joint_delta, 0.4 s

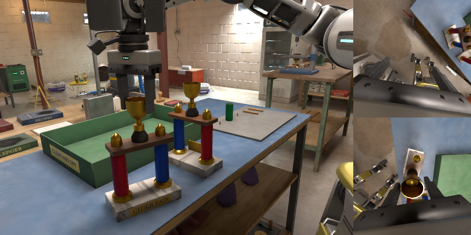R joints 121 1 -129 66 -45 74 157, 515 -16 1099, 0 0 -100, 94 -35 0, 61. L joints 138 54 -108 95 -61 109 -139, 395 289 1262, 0 0 -100, 0 -100 0, 110. Torso joints 476. Base. Camera 316 516 1245, 19 -93 -30, -98 -19 -3

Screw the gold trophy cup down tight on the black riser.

R460525576497419539065500 B500500500
